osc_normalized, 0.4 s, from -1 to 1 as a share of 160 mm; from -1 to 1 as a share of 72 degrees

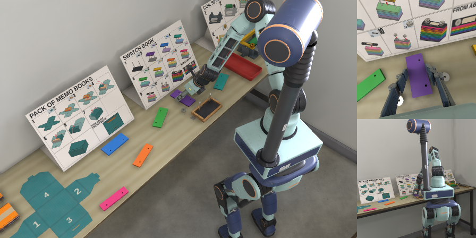R 529 185 29, 49 22 -84, 40 -92 0, 57. Base. Camera -588 758 1292, 59 -29 -76, -45 -89 -1

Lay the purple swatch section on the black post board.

[-0.004, -0.002, 0.013, -0.002, 0.005, 0.010, 0.33, 0.000, 0.000, 0.000]
